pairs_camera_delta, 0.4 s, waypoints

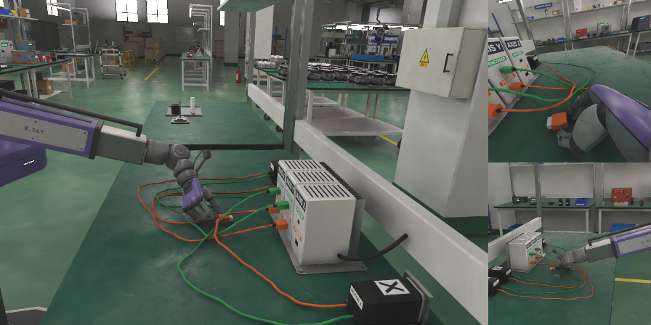R -76 156 1035, 67 72 14, -14 31 -94, 16, tips 15 23 122, 15 73 123, 6 36 87, -9 32 78, -18 32 70. Base. Camera 499, 4 -95 -32

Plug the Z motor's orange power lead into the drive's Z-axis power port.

position x=+0 y=+0 z=+0 grip=-8 thumb thumb_x=-1 thumb_y=+7 thumb_z=+0 index index_x=-1 index_y=-3 index_z=+0 middle middle_x=+0 middle_y=+0 middle_z=+0 ring ring_x=+0 ring_y=+0 ring_z=+0 little little_x=+0 little_y=+0 little_z=+0
